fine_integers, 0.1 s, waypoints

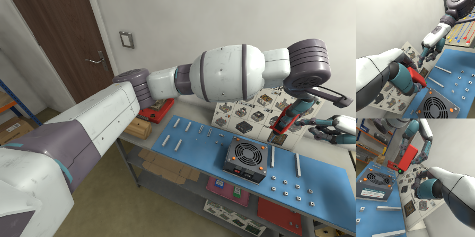R 662 -338 1044, 22 42 -88, 43 77 47, 0, tips 44 96 117, 40 136 150, 7 50 80. L 623 -206 1136, 1 0 -100, -82 57 0, 36, tips 21 -30 153, 30 -86 154, 6 -86 154. Base. Head 20 46. Camera 140 28 1521, 66 24 -72, 34 -94 0
66157,-33799,104445,7359,28538,7170,0,4436,9593,11723,4030,13556,14958,749,4984,8042,62290,-20608,113635,-14503,27787,-29,3586,2108,-2970,15317,3005,-8591,15434,635,-8601,15409,0,0,0,3520,7978

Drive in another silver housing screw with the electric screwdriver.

66034,-33686,104452,7298,28546,7220,0,4555,9608,11793,4014,13640,15008,750,4920,8059,62114,-20687,112930,-14504,27784,-27,2002,2367,-5928,14502,3056,-6843,15016,601,-7559,15127,-2,56,-3,3486,7992
